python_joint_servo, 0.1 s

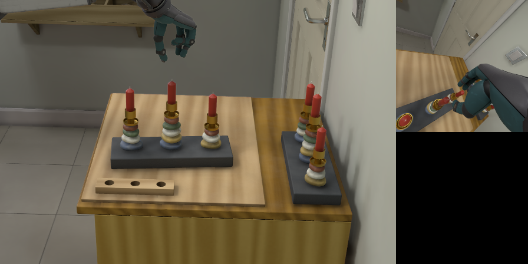R joints 12 99 175 28 -74 -49, 763 -52 1092, -1 1 -100, 82 58 0, 35, tips 15 23 122, 23 72 123, 6 72 122, -8 32 78, -18 32 70. Torso joints 692. Base. Camera 639 -1483 1667, 12 87 -48, 99 -12 3
arm.servo_j([0.203, 1.724, 0.175, 0.482, -1.295, -0.847])
arm.gripper.move(0.035)
arm.move_thumb(0.015, 0.023, 0.122)
arm.move_index(0.023, 0.072, 0.123)
arm.move_middle(0.006, 0.072, 0.122)
arm.move_ring(-0.008, 0.032, 0.078)
arm.move_little(-0.018, 0.032, 0.070)
torso.move(0.692)
base.move(0.000, 0.000, 0.000)

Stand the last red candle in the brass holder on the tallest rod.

finish()
